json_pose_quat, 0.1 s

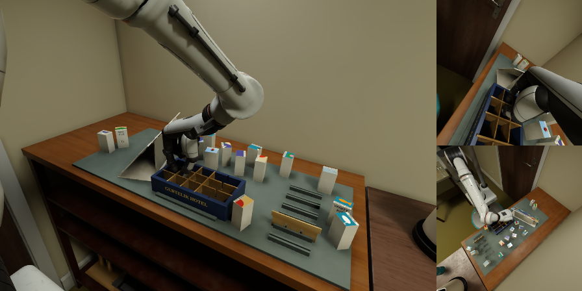R 529 71 63, 1 11 -99, 13 99 11, 3, tips 21 50 176, 22 84 178, 9 63 101, -14 58 90, -31 57 81. Base. Camera 80 -277 436, 79 40 -46, 47 -88 5
{"arm": {"position": [0.529, 0.071, 0.063], "rotation": [0.000, -0.064, -0.997, -0.053], "gripper": 0.003, "thumb": [0.021, 0.050, 0.176], "index": [0.022, 0.084, 0.178], "middle": [0.009, 0.063, 0.101], "ring": [-0.014, 0.058, 0.090], "little": [-0.031, 0.057, 0.081]}, "base": [0.000, 0.000, 0.000]}

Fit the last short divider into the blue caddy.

{"arm": {"position": [0.528, 0.060, 0.093], "rotation": [-0.001, -0.088, -0.995, -0.053], "gripper": 0.006, "thumb": [0.021, 0.047, 0.176], "index": [0.022, 0.086, 0.178], "middle": [0.009, 0.063, 0.104], "ring": [-0.014, 0.057, 0.093], "little": [-0.030, 0.056, 0.083]}}
